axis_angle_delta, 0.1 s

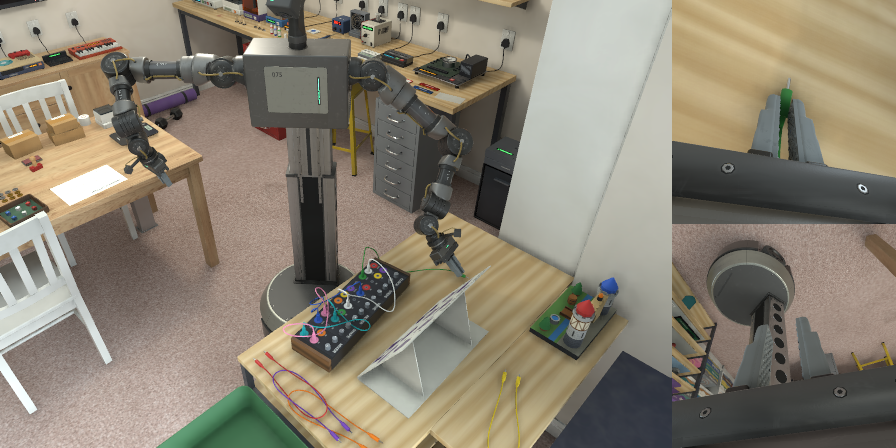R 218 -509 1034, -24 20 -95, -62 -79 -1, 24. L 427 594 830, 35 61 -71, 87 -50 0, 10. Base. Camera 1806 289 2115, -78 -8 -62, -8 100 -2

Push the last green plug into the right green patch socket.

right position: 0.0 -0.1 0.0
left position: 0.4 -2.5 2.1; rotation: 0.41 -0.80 0.43 0.1; gripper: 0.0
base: 0.0 0.0 0.0
